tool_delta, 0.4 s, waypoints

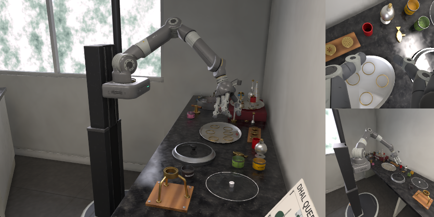R 372 432 1346, 29 86 -42, -74 -8 -67, 59, tips 0 -42 176, 30 125 157, 0 40 178, -30 122 160. Base. Camera 604, 0 29 96, 100 1 0

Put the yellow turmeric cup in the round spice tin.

R511508504501499497503t500498500i500499500m500503500r500503497 B500500500
